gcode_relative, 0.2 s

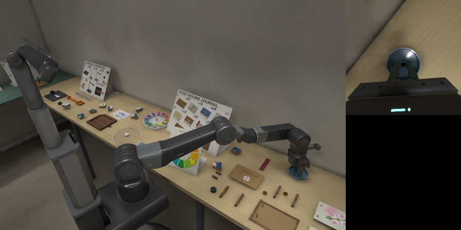R 788 -401 21, 17 -10 -98, -50 -87 0, 22. Base. Camera -181 -726 928, 48 70 -53, 80 -60 -7

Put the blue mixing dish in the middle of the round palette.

G91 G1 X-0.2 Y0.4 Z0.3 A0.0 B0.0 C0.0 S0.0
